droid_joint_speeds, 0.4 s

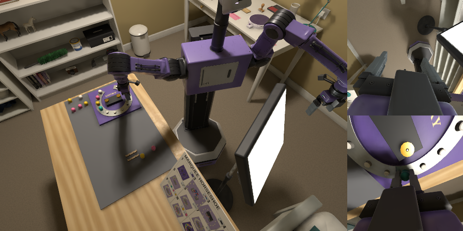R joints 149 46 -102 130 90 -48 -70, -61 -523 52, 0 0 -100, -100 4 0, 24. L joints 160 -16 -37 105 50 -82 -19, 438 391 307, 0 0 -100, 0 -100 0, 94. Torso joints 737. Base. Camera 834 -356 1060, -56 8 -83, 19 98 -3

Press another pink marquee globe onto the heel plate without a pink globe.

[-0.01, -0.05, -0.03, 0.03, -0.03, -0.04, 0.04, 0.59, 0.00, 0.00, 0.00, 0.00, 0.00, 0.00, 0.00, 0.00, 0.000, 0.000, 0.000, 0.000]
